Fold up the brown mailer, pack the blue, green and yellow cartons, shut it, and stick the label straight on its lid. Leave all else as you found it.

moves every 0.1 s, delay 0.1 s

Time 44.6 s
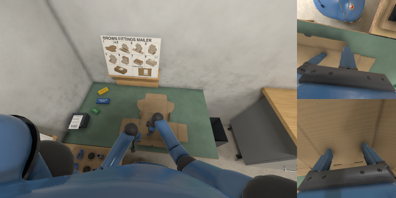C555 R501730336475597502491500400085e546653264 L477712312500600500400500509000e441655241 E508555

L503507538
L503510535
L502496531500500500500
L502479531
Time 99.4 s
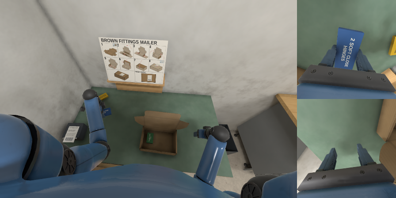C555 R586691311503596526401500513060e549656227 L417695349500600501462499592056e442654275 E508555

L530500454499480500500
L530500454500481500500
L530499454500481499500
L531499454499481499500
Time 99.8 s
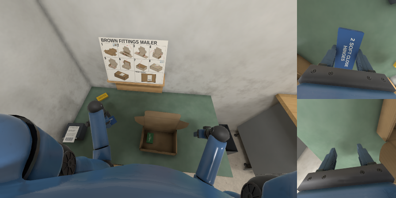C555 R586691311503596526401500513060e549656227 L430695329500600501436499577056e449657253 E508555

L531500455499481500500
L531500455500481500500
L532499456500480499500
L538500464500480499500
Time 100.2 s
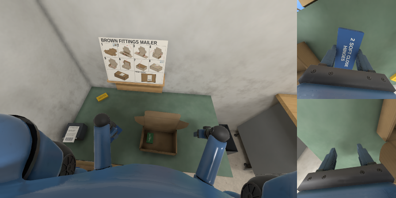C555 R586691311503596526401500513060e549656227 L444695309500600500416500555056e451653231 E508555

L545500474500481499500
L550501487500481499500
L553501498500481499500
L554501505499482499500
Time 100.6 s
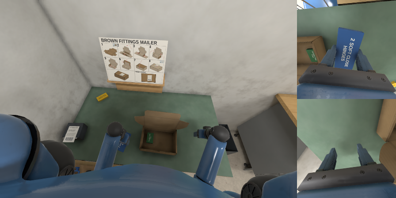C555 R586691311503596526401500513060e549656228 L465695302499600501404499528056e439652228 E508555

L555501506499484499500
L556501506500490499500
L555500505
L555500505
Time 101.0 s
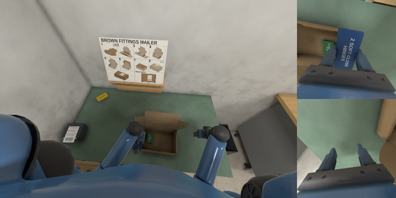C555 R586691311503596526401500513060e549655227 L489696304499600500401499513056e439656244 E508555

L555501506
L555501506
L555500506
L555500506
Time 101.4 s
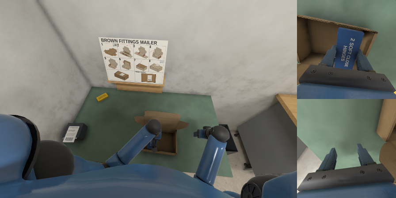C555 R586691311503596526401500513060e549656227 L513697307499600500401499513056e452657258 E508555

L554500506
L549499506
L540499504
L523499502
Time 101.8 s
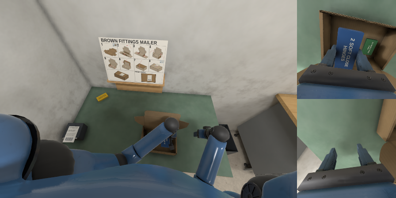C555 R586691311503596526401500513060e548655227 L533697309499600500401499513056e467654267 E508555

hold
hold
hold
hold
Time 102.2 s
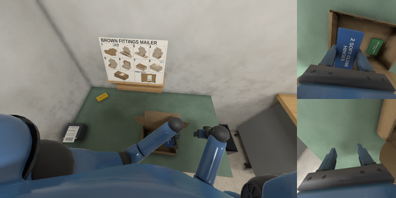C555 R586691311503596526401500513060e549656227 L535697309500600500401500513056e468654268 E508555

L501499500
L502499501
hold
hold
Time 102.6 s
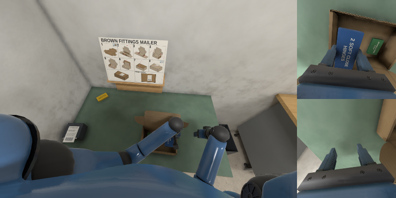C555 R586691311503596526401500513060e548656227 L535697309500600500401500513056e469654268 E508555

hold
L499514500
L499529500
L499534499
L500533499
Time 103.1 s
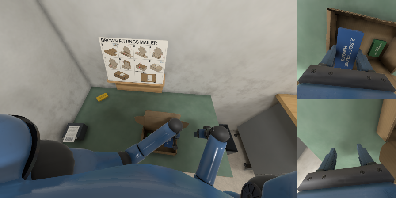C555 R586691311503596526401500513060e549656227 L535706309500600500401500513056e467654267 E508555

L499530500
L499526500
L499518499
L500511499500500500510
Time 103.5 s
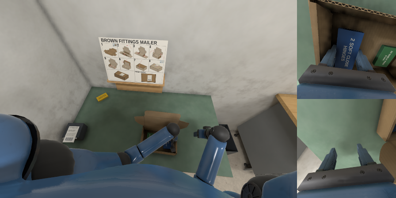C555 R586691311503596526401500513060e549656227 L535719309500600500401500513056e467654267 E508555

L500505500500500500507
hold
R500500500
hold
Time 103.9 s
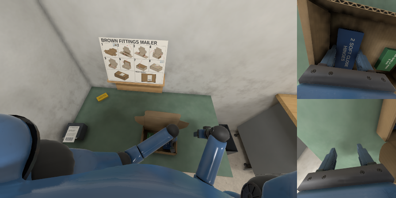C555 R586691311503596526401500513060e549656227 L535721309500600500401500513063e468654267 E508555

L500500500
hold
hold
hold
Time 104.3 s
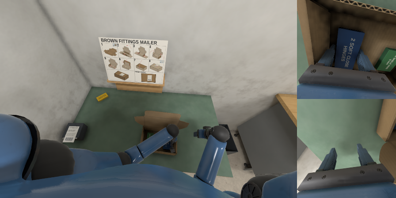C555 R586691311503596526401500513060e549655227 L535721309500600500401500513063e467654267 E508555

hold
L499500500
hold
hold
hold
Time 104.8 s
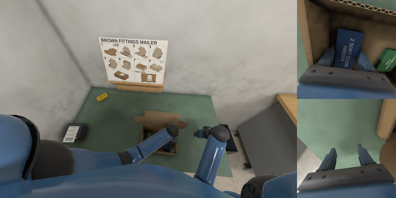C555 R586691311503596526401500513060e549655227 L535721309500600500401500513063e467654267 E508555

R501482515503501499500 L500476500
R502465531506501499500 L500452500
R502460537507501499500 L497445501
R503460537507502499500 L492448501
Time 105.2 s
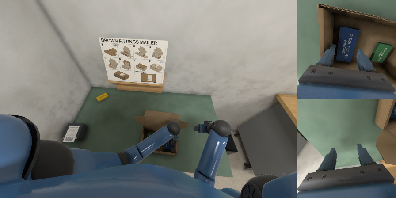C555 R587679322505594533401500515060e553657236 L534704309500600500401500513063e467654267 E508555

R503460536508502499500 L478456503
R502460536508502499500 L464465506500502500500
R501459536507502498500 L453477508503506499500
R502459536507502498500 L448486510506509499500
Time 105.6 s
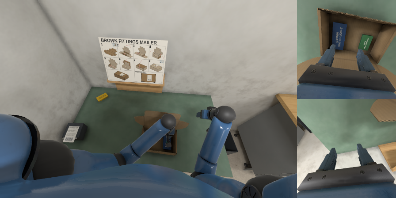C555 R588661338508590543402500518060e560656253 L520689312502600502402501517063e459656264 E508555

R502460536508502499500 L446490511507510498500
R503460536508502499500 L447490511507510498500
R503459536508502499500 L447490510508511499500
R503462533507502499500 L447490510508511499500
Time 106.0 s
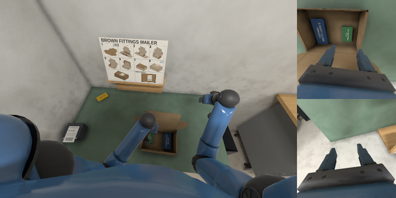C555 R589643355511584553402500521060e565651270 L497684316507599512406502533063e446657252 E508555

R502477520504501499500 L447490510508511498500
L447490510508511498500
L447490510508511498500
R500499499501500500500 L447489510508511499500
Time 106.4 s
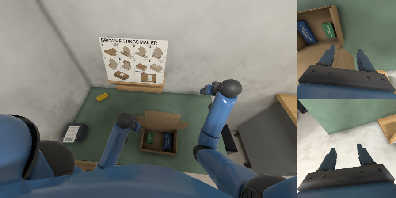C555 R590637360513582556402500522060e567649276 L474680321514597522413502549063e443655238 E508555

L448489511508510499500
L449490513507510498500
L450489519508511498500
L453489526508511499500
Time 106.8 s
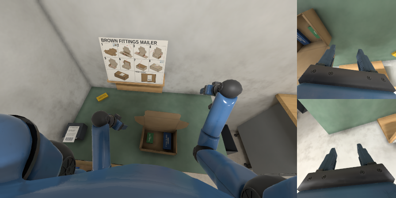C555 R590637360512582556402500522060e566649276 L452675327522593530422498563063e451655239 E508555

L458489534508510499500
L463489540507510499500
L466489542507511498500
L467489543507510498500
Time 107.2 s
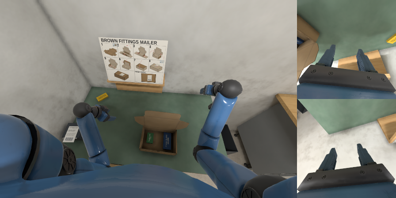C555 R590637360512582556402500522060e566649276 L435670344530588536433493574063e447657259 E508555

L467489543505507499500
L468489543503503500500
L467490542
L467490542
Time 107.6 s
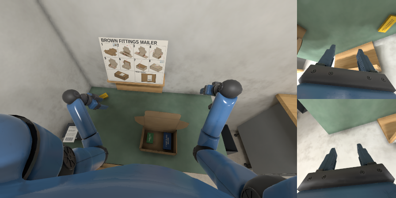C555 R590637360513582556402500522060e566649276 L420666363534586538439490578063e435652279 E508555

L467489542
L467489542
L467490542
L467490542
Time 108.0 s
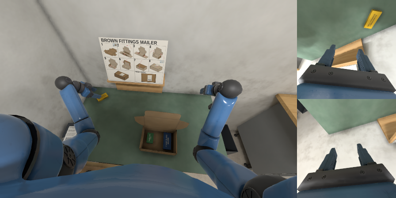C555 R590637360513582556402500522060e566649275 L406661382534586538439490578063e424643297 E508555

L467490542
L470490539
L481494524
hold
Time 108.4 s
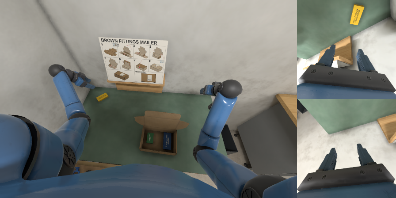C555 R590637360513582556402500522060e567649275 L394657397534586538439490578063e415630310 E508555

L500499500
hold
L501500500500500500500
L500501500
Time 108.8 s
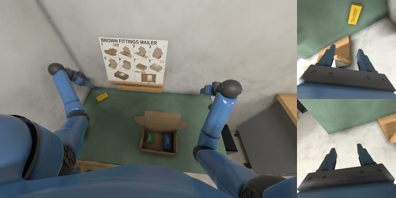C555 R590637360512582556402500522060e566649276 L394657397534586538438490578063e414630310 E508555

hold
R500500501
hold
hold
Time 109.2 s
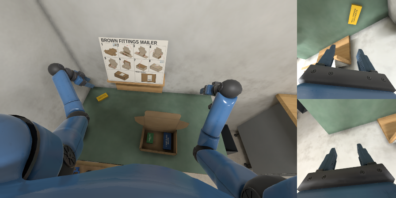C555 R590637360513582556402500522060e566649276 L394657397534586538438490578063e415630310 E508555

hold
R500502500 L500501500
R500506500e500506500 L500506500e500506500
R500512500e500513501 L500512500e500513500
R500517500e500518501 L500517500e500519500
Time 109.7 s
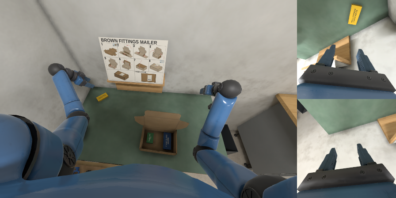C555 R590638360513582556402500522060e566650276 L394658397534586538438490578063e415631310 E508555

R500522500e500521499 L500521500e500521499
R500527499e499523496 L500527500e501523499
R500524499e499522498 L500524500e501522499
R500521500e500521499 L500521499e500521500
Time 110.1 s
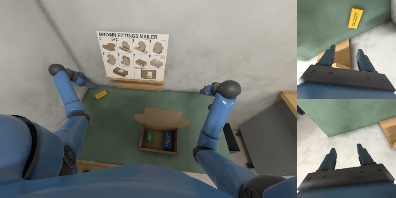C555 R590640360512582556402500522060e566651274 L394659397534586538438490578063e415631310 E508555

R500520500e500520500 L500520499e500521500
R500520500e500520500 L500521500e500521500
R500519500e500520501 L500520500e500520500
R500520500e500520500 L500519500e500520500
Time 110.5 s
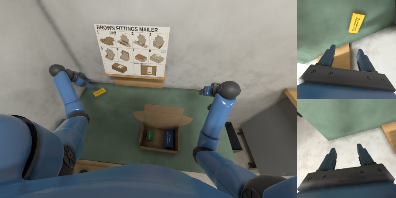C555 R590639360513582556402500522060e566651274 L394659397534586538438490578063e415631310 E508555

R500519500e500520500 L500519500e500520500
R500518500e500519501 L500518500e500520500
R500518499e500519501 L500518500e500520500
R500519499e500520500 L500519500e500520500
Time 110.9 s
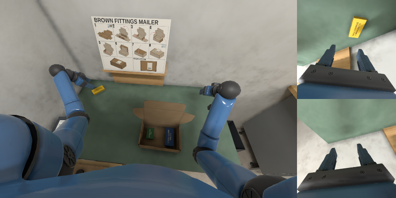C555 R590639360513582556402500522060e566650274 L394659397534586538438490578063e415631310 E508555

R500520500e500520500 L500519500e500520500
R500518500e501519502 L500518499e500520500
R500513500e501517505 L500513499e500519501
R500506500e501510504 L500507500e500511501
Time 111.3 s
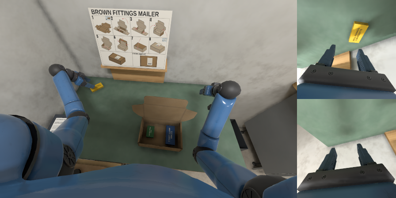C555 R590638360513582556402500522060e566650275 L394658397534586538438490578063e415631310 E508555

hold
hold
R500501499
hold
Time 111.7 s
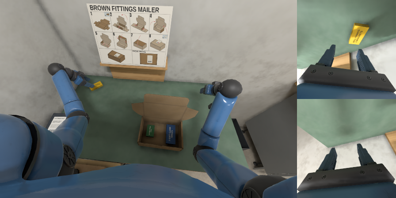C555 R590637360513582556402500522060e566649276 L394657397534586538438490578063e414630310 E508555

hold
L490507507500500500505
L480513513500500500509
L478513513
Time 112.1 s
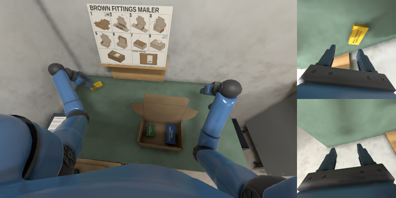C555 R590638360512582556402500522060e566649276 L391659399534586538438490578063e412626313 E508555

L481511511
L489506506501500501500
hold
hold
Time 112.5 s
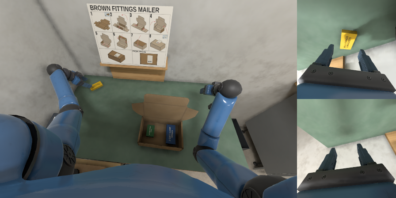C555 R590638360513582556402500522060e567649275 L384663403534586538439490578072e409622315 E508555

hold
hold
hold
hold
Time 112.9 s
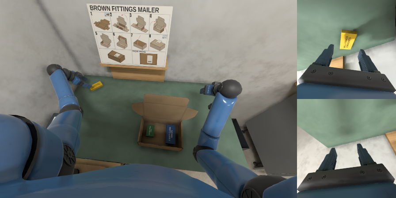C555 R590638360513582556402500522060e566649276 L384663403533586538439489578072e409622315 E508555

L508510505500501500494
L516521510500501500489
L517526512
L514526511
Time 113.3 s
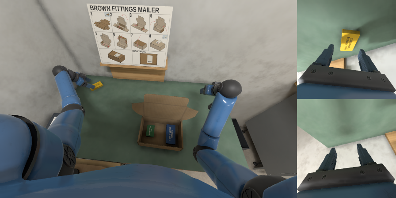C555 R590638360513582556402500522060e566649276 L390671407534586538439489579070e411622316 E508555

L510522510
L506517507
L504508504
L503506500499500499500
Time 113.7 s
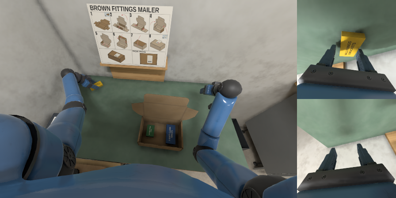C555 R590637360512582557402500522060e566649276 L392677411533586539439488578061e412621319 E508555

L502506500499500499465
hold
hold
hold
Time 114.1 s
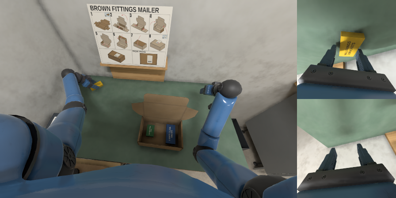C555 R590638360512582556402500522060e566649276 L392677411533586539439488578048e412620319 E508555

hold
hold
hold
hold
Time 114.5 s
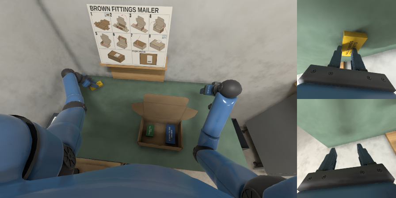C555 R590638360512582557402500522060e566649276 L392677411533586539439488578029e412620319 E508555

hold
L501508499498500499507
hold
hold
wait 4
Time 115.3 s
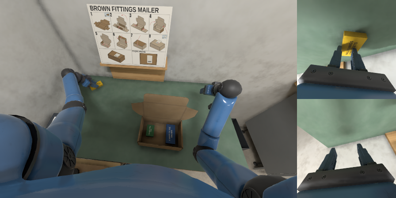C555 R590637360512582557402500522060e566649276 L392677411534586539439489579029e412620320 E508555

L501499499499501499510
L500492499499502499540
L499491501499502500535
hold
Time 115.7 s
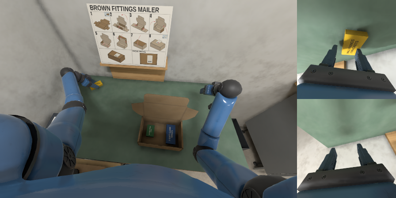C555 R590638360513582556402500522060e567649275 L393675410535586537441490580067e412619319 E508555

L501498499500500500500
L500499500
L496501505
L492504509
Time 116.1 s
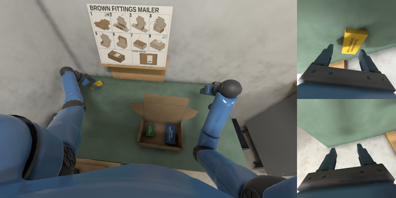C555 R590637360513582556402500522060e566649276 L392674411535586537441490580074e411618321 E508555

L494509506
L498513502
L500509500
hold
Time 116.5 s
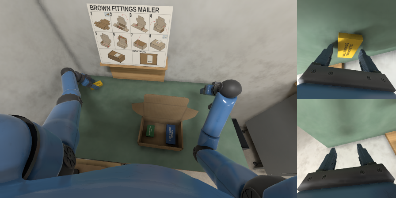C555 R590638360513582556402500522060e566649275 L391679413535586537441490580074e410612323 E508555

hold
L500500499500500500468
hold
hold
hold
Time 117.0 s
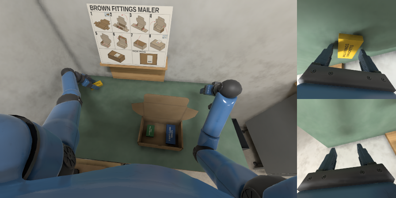C555 R590638360513582556402500522060e566649275 L391679413535586537441490580066e410612323 E508555

hold
hold
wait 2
R500498500 L500498500
R500495500e500495500 L500495500e500496500
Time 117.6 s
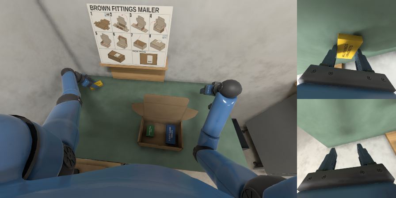C555 R590638360513582556402500522060e566649276 L391679413535586537441490580052e410612323 E508555

R500489499e500489499 L501489500e500489500
R500484499e500484499 L500483500e500483500
R501480499e500481501 L500479499e500483499
R501476500e501479504 L500475499e501484498
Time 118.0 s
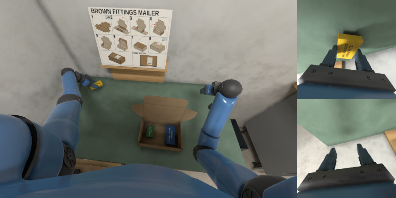C555 R590637360513582556402500522060e567648276 L391678413535586537441490580052e410611323 E508555

R500476500e501479503 L500476499e501483499
R500479500e500480501 L500479500e500481500
R500480500e500481500 L500480500e500481500
R500481500e500481499 L500481500e500481500
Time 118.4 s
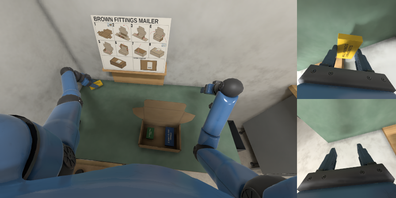C555 R590636360513582556402500522060e567647277 L391677413535586537441490580052e410612323 E508555

R500481499e500481499 L500481500e500481500
R500482499e500481499 L500480500e500481500
R500480500e500480500 L500479500e500481500
R500481500e500480500 L500480499e500481500
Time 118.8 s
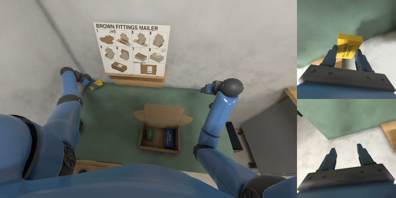C555 R590636360513582556402500522060e567647277 L391677413535586537441490580052e410612323 E508555

R500480500e500480500 L500480499e500481499
R500480499e500480500 L500480500e500481500
R500481499e500481500 L500481500e500481500
R500481500e500481500 L500481500e500481500
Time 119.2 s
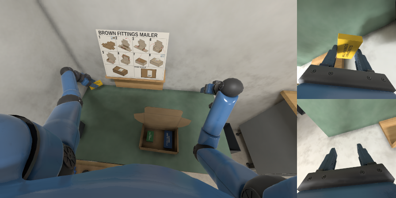C555 R590635360513582556402500522060e567647277 L391677413535586537441490580052e410612323 E508555

R500481500e500481500 L500481500e500481500
R500482500e500481499 L500481500e500481500
R500482499e500481499 L500481499e500481500
R500481499e500480499 L500480499e500481499
